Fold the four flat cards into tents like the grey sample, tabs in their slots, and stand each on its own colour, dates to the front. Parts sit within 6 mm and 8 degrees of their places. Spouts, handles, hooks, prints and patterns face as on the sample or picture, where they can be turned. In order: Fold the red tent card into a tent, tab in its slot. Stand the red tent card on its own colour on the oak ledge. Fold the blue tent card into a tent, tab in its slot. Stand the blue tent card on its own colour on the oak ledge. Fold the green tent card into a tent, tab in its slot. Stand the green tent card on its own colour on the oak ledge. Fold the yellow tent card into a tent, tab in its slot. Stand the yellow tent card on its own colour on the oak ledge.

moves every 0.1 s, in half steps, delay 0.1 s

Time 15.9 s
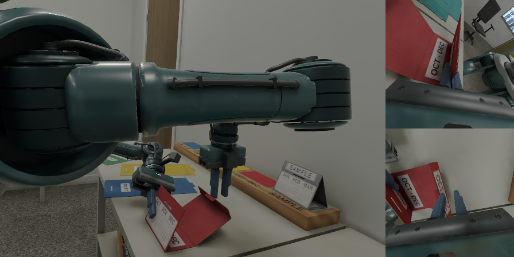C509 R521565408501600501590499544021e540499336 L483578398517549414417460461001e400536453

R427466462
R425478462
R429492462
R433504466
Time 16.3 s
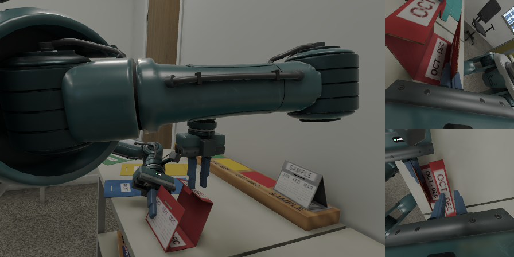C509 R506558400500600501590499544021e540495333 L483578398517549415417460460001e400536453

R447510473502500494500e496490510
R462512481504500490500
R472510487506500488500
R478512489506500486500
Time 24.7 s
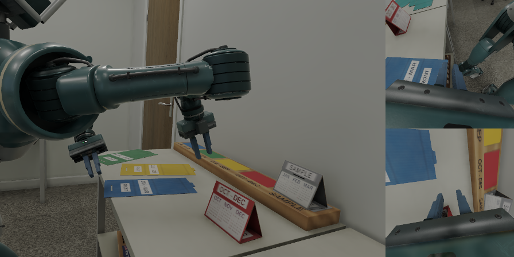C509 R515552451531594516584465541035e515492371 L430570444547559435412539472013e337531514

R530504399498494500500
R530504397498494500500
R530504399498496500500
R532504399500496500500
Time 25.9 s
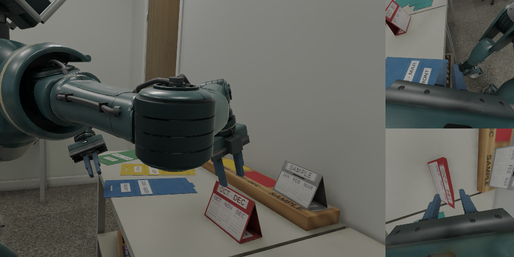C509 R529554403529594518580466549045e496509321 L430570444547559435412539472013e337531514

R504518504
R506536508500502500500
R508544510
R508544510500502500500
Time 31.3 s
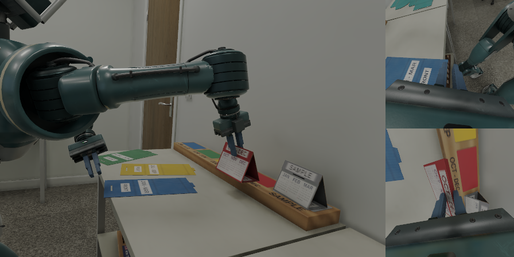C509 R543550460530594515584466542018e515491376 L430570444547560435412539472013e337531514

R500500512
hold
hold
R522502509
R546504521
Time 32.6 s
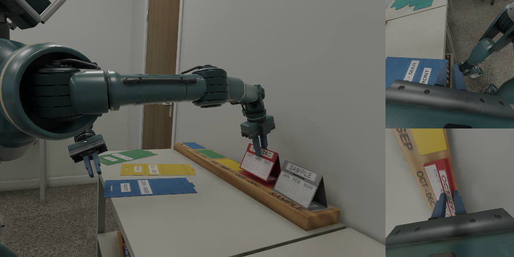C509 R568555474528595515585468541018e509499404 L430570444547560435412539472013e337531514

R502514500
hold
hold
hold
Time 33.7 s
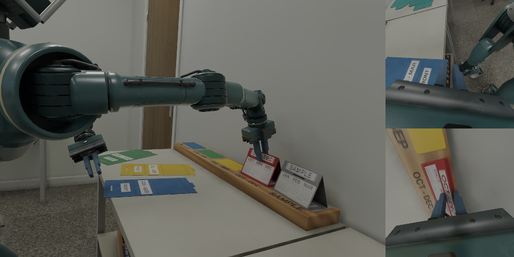C509 R568558474529595515585467541024e509500404 L430570444547559435412539472018e337531514

hold
hold
hold
R496490498
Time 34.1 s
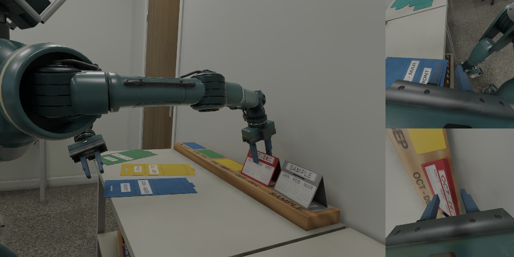C509 R568558474529595515585467541050e509500405 L430570444547559435412539472030e337531514

R490468494
R482448488
R474438483
R455446475498500504500
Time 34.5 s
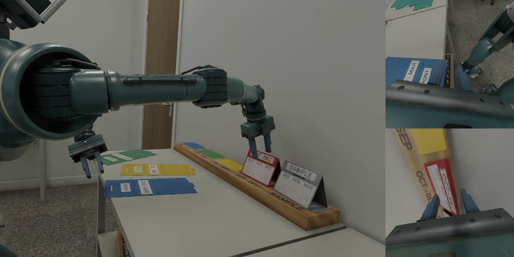C509 R566552473529594515585467541050e510497401 L430570444547559435412539472030e337531514

R431464466496500506500
R411480458494500508500
R403492456494500508500e509476436
R399502464494502510500e505482452
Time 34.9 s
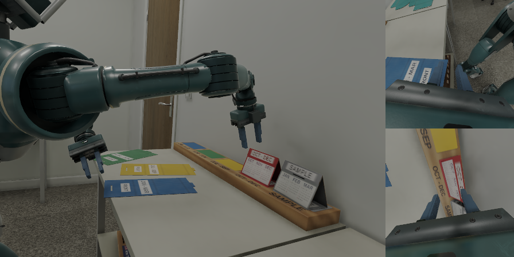C509 R551543466526596513586471542050e514489386 L430570444547559435412539472030e337531514

R395512472494504510500
R396522484494504512500
R396532494494504512500
R400538502494506512500
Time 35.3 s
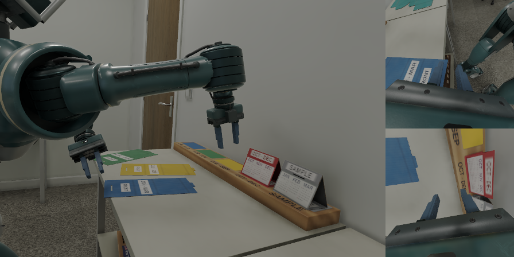C509 R529546461519598509589479541050e514489381 L430570444547559435412539472030e337531514

R398540504494508512500
R400540504494508510500
R402542504496506510500
R402542506496506510500
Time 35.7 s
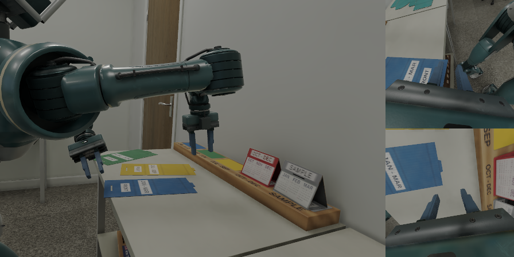C509 R511553462513599505592486537050e514490385 L430570444547559435412539472030e337531514

R402540506496508512500e493506538
R400540506496508512500e491502540
R402540504496506510500e489512546
R414536504496504508500e489516544
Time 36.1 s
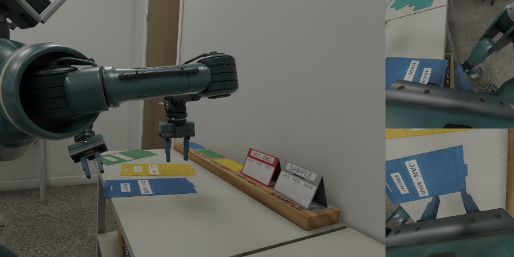C509 R490562463506600502594494532050e513492393 L430570444547559435412539472030e337531514

R430528504498504508500e491514534
R452518503498504506500e493508524
R478508501
hold
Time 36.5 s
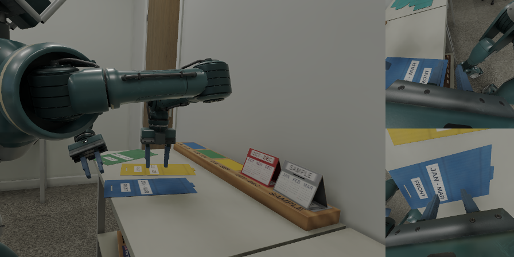C509 R475568464501600500596499529050e510494400 L430570444547559435412539472030e337531514

hold
hold
hold
R504524510 L500510494502500496500
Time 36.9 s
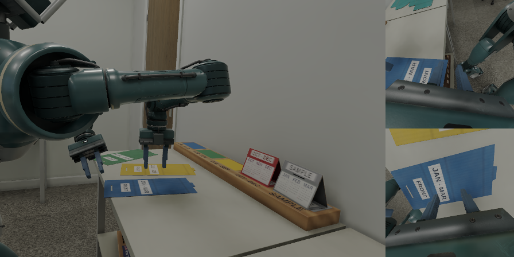C509 R474568464501600500596500529050e510494401 L430570444547559435412539472030e337531514

R506548518e496516518 L500518488504502494500
R509568522 L500516490504502496500
R509570524
R506562516500500502500
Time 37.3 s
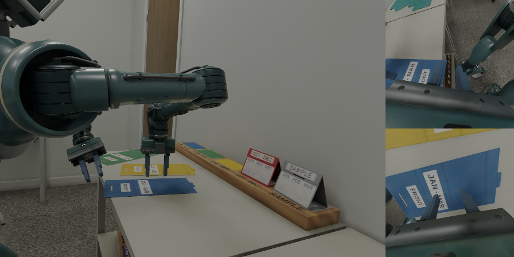C509 R475578467500600500596500529050e509498404 L430572443548560436413542474030e338532514

R502542504
R500520482
R499508464
R501508448
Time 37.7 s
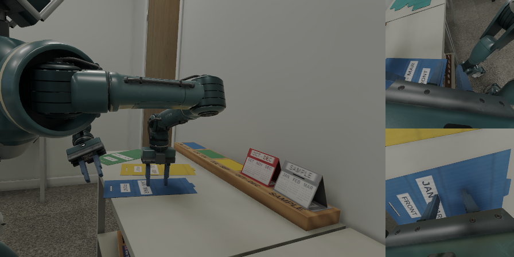C509 R476585467500600500596500529050e509503406 L430572443548560436413542474030e338532514

R501508440
R501508438
R501508442
R501508444
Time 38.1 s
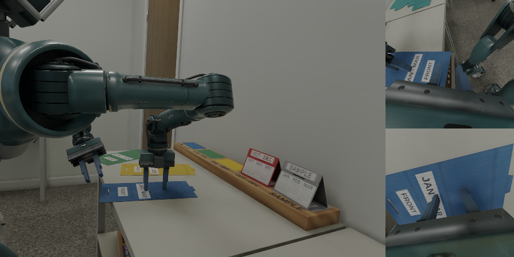C509 R476585455500600501596500529050e513502395 L430572443548560436413542474030e338532514

R501510448
R501510466
R500510480
hold
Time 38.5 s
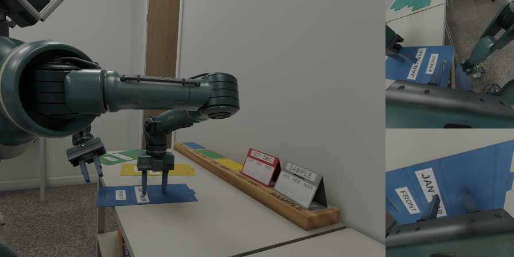C509 R476585449500600501596500529050e514502390 L430572443548560436413542474030e338532514

hold
L506522502
L512546504502500500500
L520560508
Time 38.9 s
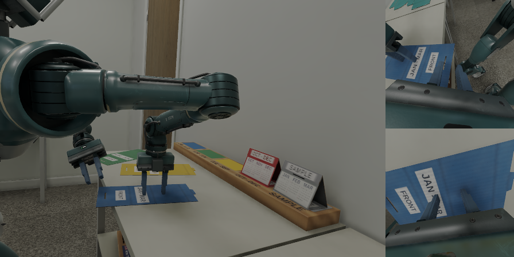C509 R476585448500600501596500529050e514502390 L431577443548560436413542474030e338534513

L524554509
L524524509498500500500
L526490507496502498500
L526458507492504496500
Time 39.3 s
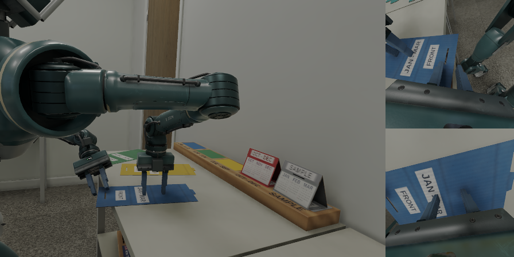C509 R476585448500600501596500529050e515502390 L436583445548559436413542474030e341538512

L528440509488506496500
L540430513486506494500
L550432517484506496500
L562454521486504502500e554494501
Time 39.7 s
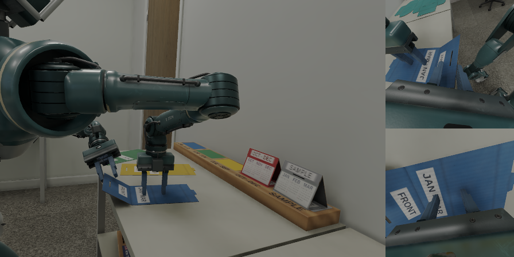C509 R476585448500600500596500529050e515502390 L442571447547552429413542474030e345537512

L566482520488504508500e566496496
L554518517490502518500
L536544511491500526500
L518554506493498528500
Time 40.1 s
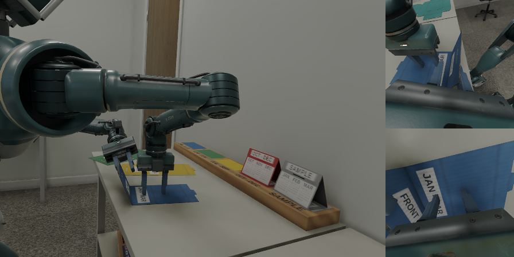C509 R476585448500600500596500529050e514502390 L454570450540550423409531473030e358536512

L510548504493498524500
L504530502496500514500
hold
hold
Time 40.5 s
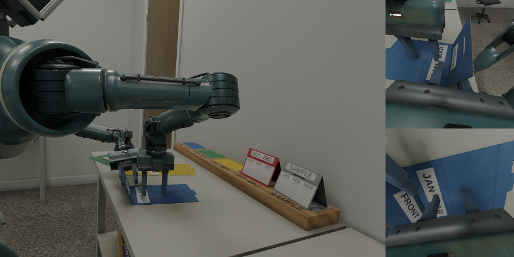C509 R476585448500600500596500529050e514502390 L456578451533552421406517472030e364539509

L502500502
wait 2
L500500500
hold
L500500500500500500470
hold
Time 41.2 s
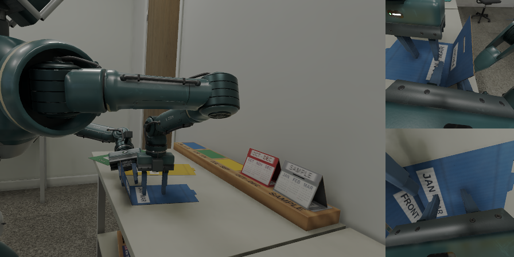C509 R476585448500600500596500529050e514502390 L456578451533552421406518472030e364539509

hold
hold
hold
hold
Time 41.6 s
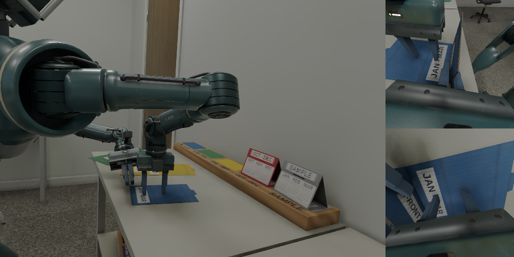C509 R476585448500600500596500529050e514502390 L455578451533552421405517472002e364539509

hold
hold
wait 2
R502502502 L506500502498498506500
R508490510 L506500502494496516500
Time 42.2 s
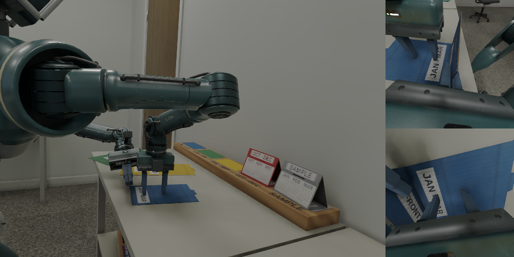C509 R476585448500600500596500529050e514502390 L455578451532552421405517473001e364539509

R526482517500502500500 L504500502493496526500
R550484521 L500502502491500530500
R556500519 L502500500491500532500
R540518511 L504496500491500532500
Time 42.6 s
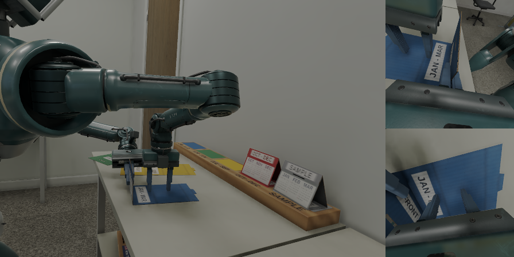C509 R481582451500600500596500528050e515501389 L456578451524553419404500471001e369537509

R518522506e500504502 L506488500491500530500
R504514502 L508480502489500530500
L510476502489500530500
L510476502491500530500
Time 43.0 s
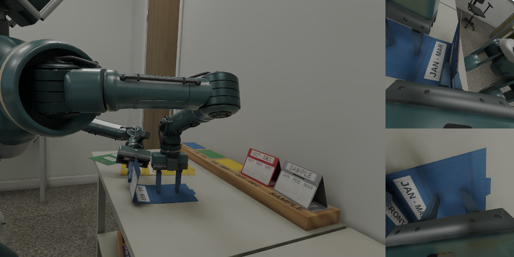C509 R487585452500600500596500528050e515501389 L457576451512552415407477472001e377535507

L506478502493500524500
hold
hold
hold
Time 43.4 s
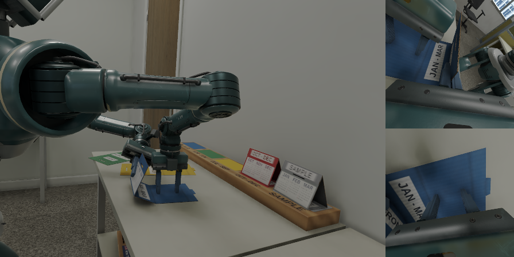C509 R487585452500600500596500528050e515501389 L459572452505549413412461473001e382532505

R518496506500498502500 L496506498
R534488511 L494516498
R552488517500498506500 L494524498
R560492521498500510500 L496524500
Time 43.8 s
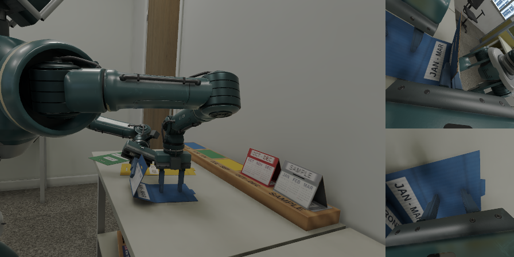C509 R490584453499600499596501529050e515501388 L458574452504549413412461473001e382533505

R562498521496500512500 L498522500
R552500517498500510500 L498518500
R532504509498500506500 L498512500
R510508504
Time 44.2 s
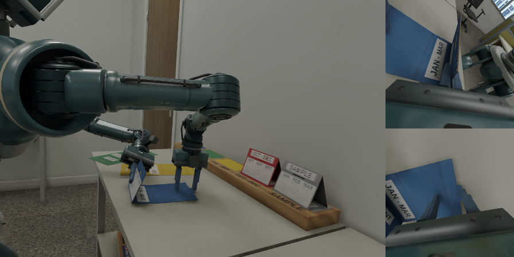C509 R502583457491600497595509529050e515503388 L458578452504549413412461474001e382535504

R492506500
R486504494
R482502494502500496500
R482502494504500494500
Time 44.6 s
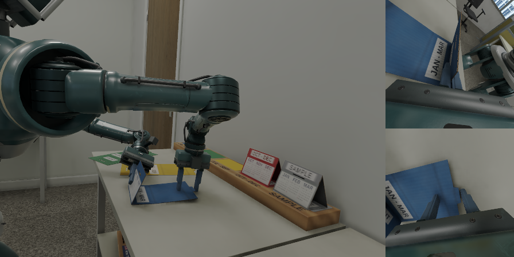C509 R502584457491600497595510529050e515503389 L458579452504549413412461474001e382535504

R478502495504500488500
R476504493504500484500
R474504495502498492500 L508498502500498498500
R476506495500498504500
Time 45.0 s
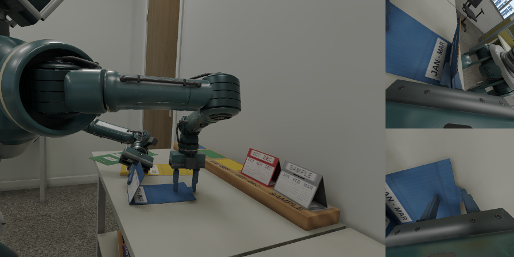C509 R500584456500600500596500529051e515502388 L456579451503549413412459475001e381535504

R484504496498498508500
hold
hold
hold
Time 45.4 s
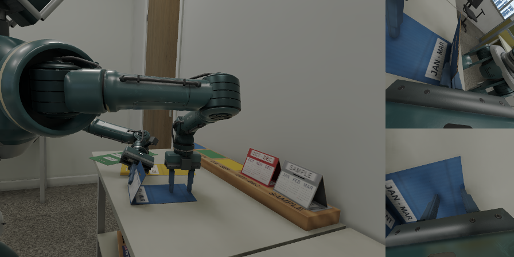C509 R497585455499600500595501530051e515502388 L457579451504549413412460474001e382535504

R500482500500500500471e500486498 L502500500
R506462502e500474494
R536462511
R566482518500502498500
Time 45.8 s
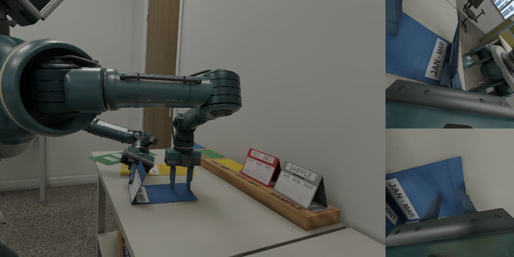C509 R498580456499600500595501530034e515499387 L458579451504549413412460474001e382536504

R577500522
R564518519
R538532511
R512540504 L500502500
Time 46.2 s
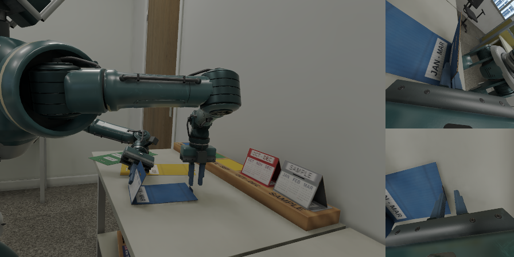C509 R511580459499600500596501529022e515500389 L458579451504549413412460474001e382535504

R492526498
R482506494
R480484494
R484470494
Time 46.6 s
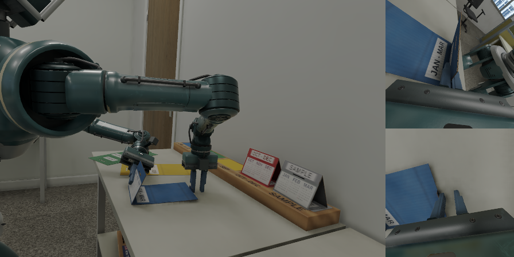C509 R511585459500600500596500529021e515503390 L457579451504549413412460474001e382536504

R482462496
R478460495
R468460491
R456458487
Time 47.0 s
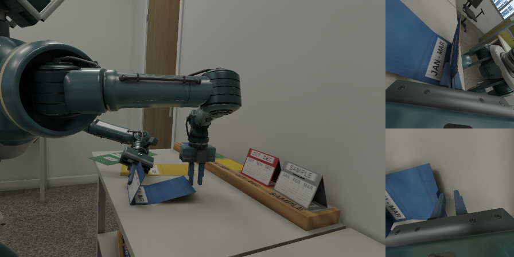C509 R509578459501600500596499529020e515499387 L457579451503549413412459474001e382536504

R442452481
R436444479e498468490
R431442478
R427450476
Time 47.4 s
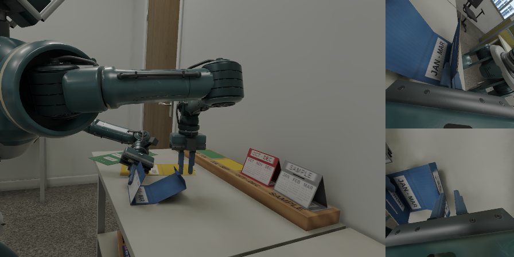C509 R499567456500600500596500529021e515494385 L457579451503549413412460474001e382536504

R423464474
R421478474
R421492476
R427502478500500498500
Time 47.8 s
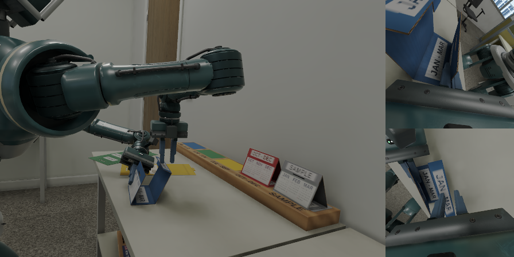C509 R483559451500600501596500529021e514490384 L457579451503549413412460474001e382535504

R444510481500500494500
R458512485502500490500
R470512489504500488500e491484526
R476512493504500484500e491488532
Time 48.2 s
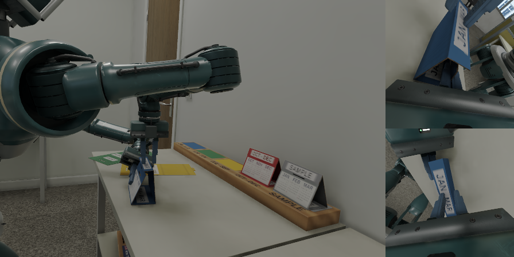C509 R470560447504600501596496529022e513488389 L458579451504549413412461474001e382535504

R480512494506500480500e489488536
R484514494507500476500
R490516496507500472500
R494516498507500470500
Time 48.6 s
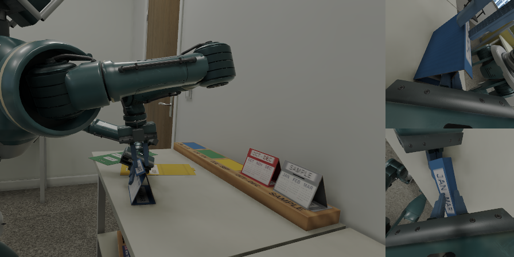C509 R465562446518598506594481528022e510485396 L458579451504549413412461474001e382535504

R500518500505500478500
R502520500
R506522500500500498500
R504522502
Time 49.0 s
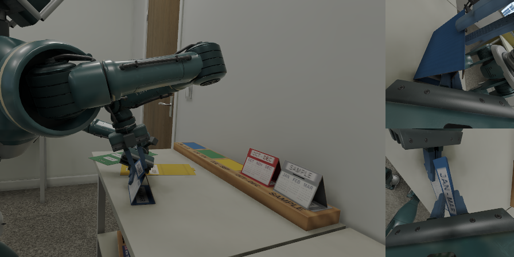C509 R465565446533594510590466527022e507485404 L457579451504549413412461474001e382535504

R502516502 L500498500500500498500
R498510500 L500498500500500496500
R498506500500498502497 L500498500500500494500
R498504500500498502496 L500498500500498494500
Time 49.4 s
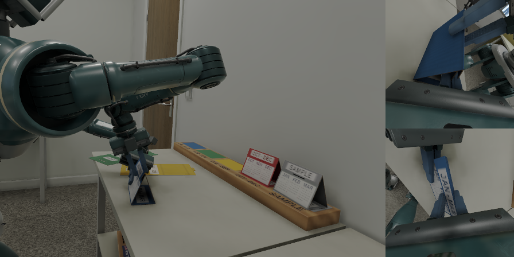C509 R466567446534594510590465527022e507486405 L457579451505550413411463474001e381536505

R498504498500500502490 L500498500
R496502498498500502500
R498502498498500502503
R500500500500500500500 L500500500500500500500
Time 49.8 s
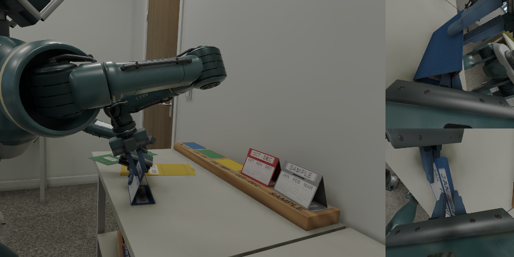C509 R465567446533594510590465527018e507486405 L457579451507550414410466473001e380536505

hold
hold
hold
hold
R500500500500500500494
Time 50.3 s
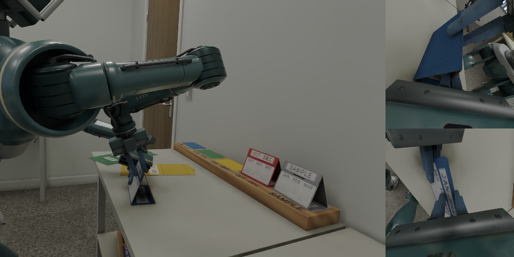C509 R465567445533594511590465527021e507486405 L457579451507550414410466473001e380536505

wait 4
R500500500500500500497
hold
hold
L500500500500500500512
hold
